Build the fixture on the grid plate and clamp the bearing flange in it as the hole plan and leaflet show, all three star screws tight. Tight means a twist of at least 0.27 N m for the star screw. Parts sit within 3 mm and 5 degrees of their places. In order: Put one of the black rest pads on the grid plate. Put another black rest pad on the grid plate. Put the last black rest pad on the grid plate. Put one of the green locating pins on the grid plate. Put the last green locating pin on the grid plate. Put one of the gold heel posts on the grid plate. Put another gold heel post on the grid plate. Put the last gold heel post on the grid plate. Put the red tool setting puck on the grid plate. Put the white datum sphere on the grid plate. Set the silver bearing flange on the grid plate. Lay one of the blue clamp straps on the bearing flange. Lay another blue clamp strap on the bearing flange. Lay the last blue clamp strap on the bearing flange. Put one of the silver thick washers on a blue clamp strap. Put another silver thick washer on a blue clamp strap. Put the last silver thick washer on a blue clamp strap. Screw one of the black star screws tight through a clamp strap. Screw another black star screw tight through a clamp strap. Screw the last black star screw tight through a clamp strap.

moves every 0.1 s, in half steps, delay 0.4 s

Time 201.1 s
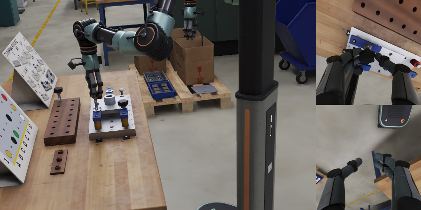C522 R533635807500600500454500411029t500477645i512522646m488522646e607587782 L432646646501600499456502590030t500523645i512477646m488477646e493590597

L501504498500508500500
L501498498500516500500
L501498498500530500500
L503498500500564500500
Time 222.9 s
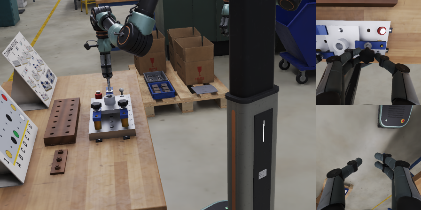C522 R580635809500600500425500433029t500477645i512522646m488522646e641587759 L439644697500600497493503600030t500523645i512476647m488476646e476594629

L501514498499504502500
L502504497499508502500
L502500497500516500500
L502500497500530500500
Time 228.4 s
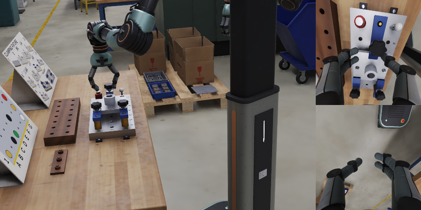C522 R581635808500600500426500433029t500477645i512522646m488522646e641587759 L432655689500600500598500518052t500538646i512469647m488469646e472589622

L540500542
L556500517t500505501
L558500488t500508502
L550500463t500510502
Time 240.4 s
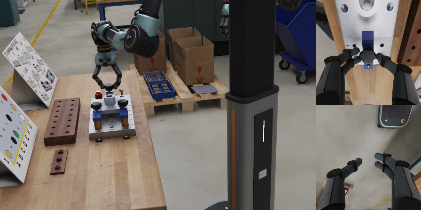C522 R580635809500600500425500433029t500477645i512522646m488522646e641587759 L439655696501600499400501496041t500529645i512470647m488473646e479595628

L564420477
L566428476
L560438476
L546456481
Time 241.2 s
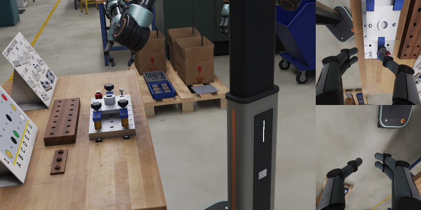C522 R580635809500600500425500433029t500477645i512522646m488522646e641587759 L457628689500600499400500497048t500533646i512468647m488467647e472583613

hold
hold
hold
hold
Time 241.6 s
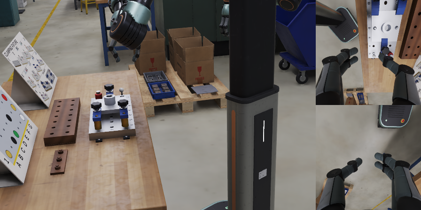C522 R580635809500600500425500433029t500477645i512522646m488522646e641587759 L460625689501600499400500497048t500533646i512468647m488467647e471582612

hold
hold
hold
hold
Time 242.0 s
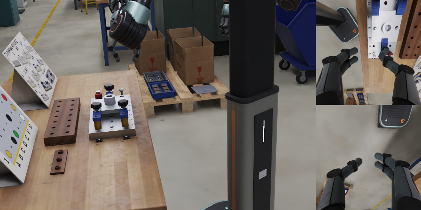C522 R580635809500600500425500433029t500477645i512522646m488522646e641587759 L460625689501600499400501497048t500533646i512468647m488467647e471582612

hold
hold
hold
hold
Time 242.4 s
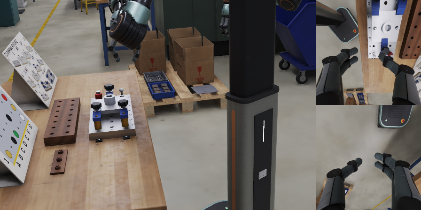C522 R580635809500600500425500433029t500477645i512522646m488522646e641587759 L460625689501600499400501497048t500533646i512468647m488467647e471582612

done
